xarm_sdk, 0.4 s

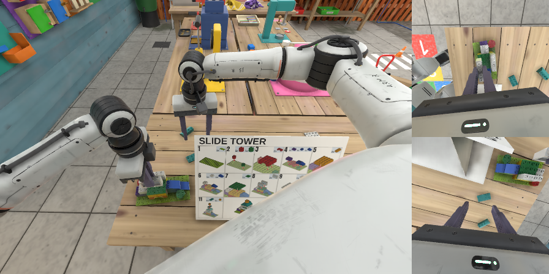R 500 -198 148, 0 0 -100, 37 93 0, 70. L 413 4 143, 0 1 -100, 93 -37 -1, 15. Base. Head -29 50. Camera 138 -37 611, 56 -31 -77, -48 -88 0
right.set_servo_cartesian([500.3, -198.2, 148.1, 179.8, 0.0, 158.2])
right.set_gripper_position(464)
left.set_servo_cartesian([413.4, 4.4, 142.8, -179.7, -0.2, 68.2])
left.set_gripper_position(97)
base.move(0.0, 0.0, 0.0)
head.move(-28.7, 50.2)

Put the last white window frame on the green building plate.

right.set_servo_cartesian([500.2, -198.1, 148.5, 179.8, 0.0, 158.2])
left.set_servo_cartesian([414.4, 4.5, 134.8, -180.2, -0.1, 68.1])
left.set_gripper_position(0)
base.move(0.0, -0.1, 0.0)
